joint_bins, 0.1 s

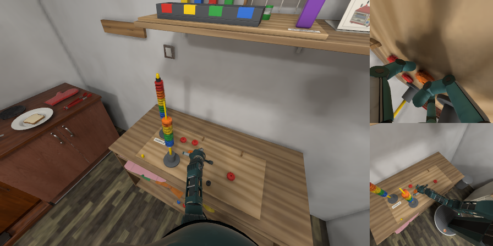R joints -19 13 70 -35 -23 -101, 590 189 11, 44 45 -78, -87 43 -25, 64, tips 0 -44 144, -19 -11 99, -49 28 153. Torso joints 713. Base. Head 23 45. Camera 105 32 831, 65 28 -70, 40 -92 0

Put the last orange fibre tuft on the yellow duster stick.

128 128 128 128 128 128 90 128 132 128 128 128 128 131 126 128 128 128 128 128 128 128
